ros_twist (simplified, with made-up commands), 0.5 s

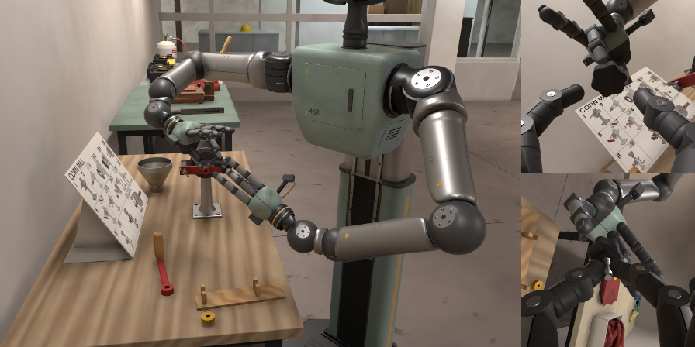R 391 -163 310, -14 93 -35, -6 35 94, 2, tips 0 -11 144, 23 83 143, 0 8 146, -23 82 144. L 384 -97 278, 12 -90 41, -74 -36 -56, 42, tips 0 32 145, 23 -99 133, 0 -29 146, -23 -102 129. Base. Camera 1074 724 696, -64 -68 -36, -73 69 1

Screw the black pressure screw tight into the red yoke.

right_twist: {linear: {x: 0.000, y: 0.000, z: 0.000}, angular: {x: 0.00, y: 0.00, z: 0.00}}
right_gripper: {position: 0.000}
right_thumb: {thumb_x: 0.000, thumb_y: 0.000, thumb_z: 0.000}
right_index: {index_x: 0.000, index_y: 0.000, index_z: 0.000}
right_middle: {middle_x: 0.000, middle_y: 0.000, middle_z: 0.000}
right_ring: {ring_x: 0.000, ring_y: 0.000, ring_z: 0.000}
left_twist: {linear: {x: 0.005, y: -0.050, z: 0.021}, angular: {x: 0.01, y: -0.20, z: 0.09}}
left_gripper: {position: 0.041}
left_thumb: {thumb_x: 0.000, thumb_y: -0.004, thumb_z: -0.001}
left_index: {index_x: 0.000, index_y: 0.000, index_z: 0.000}
left_middle: {middle_x: 0.000, middle_y: 0.006, middle_z: -0.001}
left_ring: {ring_x: 0.000, ring_y: 0.002, ring_z: -0.002}
cmd_vel: {linear: {x: 0.000, y: 0.000}, angular: {z: 0.000}}
